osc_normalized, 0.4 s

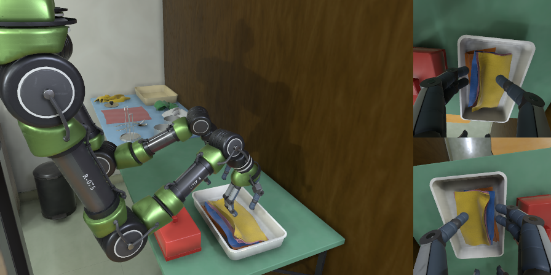R 564 -117 943, -1 0 -100, -100 0 1, 48, tips 0 -33 146, 12 32 147, -12 31 147. L 564 77 941, -1 0 -100, 100 0 -1, 48, tips 0 33 146, 12 -31 147, -12 -32 147. Base. Camera 129 -802 1523, 38 84 -40, 92 -40 3

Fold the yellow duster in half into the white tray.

[-0.054, 0.014, 0.179, -0.013, 0.014, 0.000, -0.90, 0.000, -0.173, 0.004, 0.000, 0.166, 0.005, 0.000, 0.166, 0.005, -0.048, 0.018, 0.188, 0.000, 0.000, 0.000, -0.92, 0.000, 0.173, 0.004, 0.000, -0.171, 0.004, 0.000, -0.172, 0.005, 0.000, 0.000, 0.000]
